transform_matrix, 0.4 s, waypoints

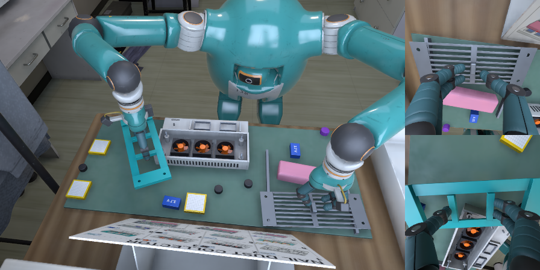R 481 -323 891, 0 -1 -100, -90 -43 0, 73, tips 0 -47 145, 12 44 146, -12 44 146. L 603 147 865, 0 0 -100, 6 -100 0, 26, tips 0 22 145, 12 -21 147, -12 -21 147. Base. Camera 966 -76 1519, -64 -10 -76, -11 99 -3
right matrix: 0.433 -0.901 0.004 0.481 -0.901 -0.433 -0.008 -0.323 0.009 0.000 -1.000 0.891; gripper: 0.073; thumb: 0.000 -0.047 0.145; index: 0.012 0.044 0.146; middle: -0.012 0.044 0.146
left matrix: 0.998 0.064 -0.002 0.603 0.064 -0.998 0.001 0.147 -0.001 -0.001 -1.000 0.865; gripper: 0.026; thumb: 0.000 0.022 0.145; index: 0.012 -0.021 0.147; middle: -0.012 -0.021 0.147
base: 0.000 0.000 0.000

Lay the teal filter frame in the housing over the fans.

right matrix: 0.855 -0.519 0.005 0.460 -0.519 -0.855 -0.014 -0.247 0.012 0.009 -1.000 0.904; gripper: 0.059; thumb: 0.000 -0.014 0.139; index: 0.012 0.016 0.142; middle: -0.012 0.016 0.142
left matrix: 0.998 0.069 -0.002 0.603 0.069 -0.998 0.000 0.147 -0.002 0.000 -1.000 0.865; thumb: 0.000 0.022 0.146; middle: -0.012 -0.022 0.147
base: 0.000 0.000 -0.001
